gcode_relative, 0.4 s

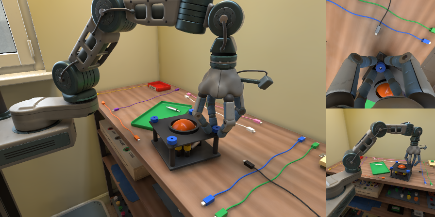R 465 -477 95, 0 0 -100, -90 43 0, 30, tips 0 -25 158, 26 0 157, 0 25 158, -26 0 157. Base. Camera 95 -787 345, 50 78 -38, 83 -55 -3

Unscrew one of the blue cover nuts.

G91 G1 X0.0 Y0.0 Z0.0 A0.0 B0.0 C0.0 S16.3
M100 (thumb) 0.0 8.5 -0.9
M100 (index) -7.3 0.0 0.0
M100 (middle) 0.0 -2.4 -0.8
M100 (ring) 7.3 0.0 0.0
